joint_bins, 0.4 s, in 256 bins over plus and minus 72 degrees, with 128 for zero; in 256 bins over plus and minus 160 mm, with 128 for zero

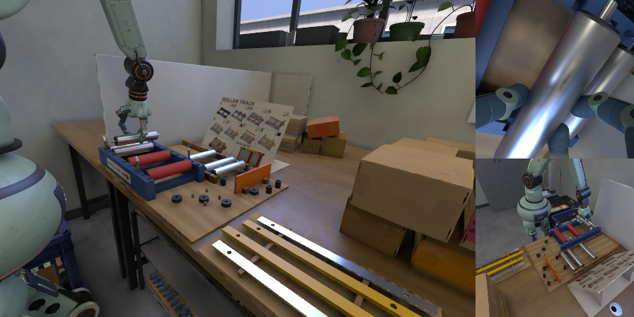R joints -25 30 118 32 21 -94, 372 252 877, 0 27 -96, 1 96 27, 35, tips 0 -34 146, 16 14 143, -16 15 143. Torso joints 292. Base. Camera 15 -581 1108, 71 62 -34, 67 -74 6

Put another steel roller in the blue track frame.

128 133 128 139 124 116 37 128 128 128 128 128 128 128 128 128 128 128 128 128
